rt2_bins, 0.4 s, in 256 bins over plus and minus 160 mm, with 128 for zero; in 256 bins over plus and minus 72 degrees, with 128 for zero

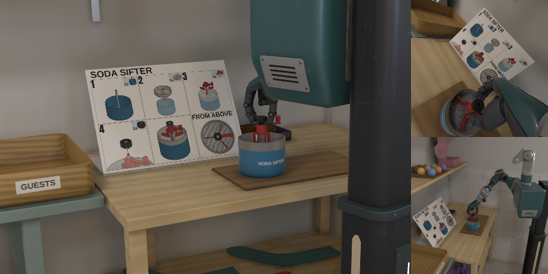R 424 -205 151, -1 0 -100, 99 13 -1, 35, tips 15 21 124, 24 72 126, 7 72 125, -10 41 65, -21 39 58. Base. Camera -696 827 466, 78 -59 -23, -61 -79 -3

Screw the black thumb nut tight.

0 127 128 128 128 128 181 161 128 128 128 128 128 128 128 128 128 128 128 128 128 128 128 128 128 128
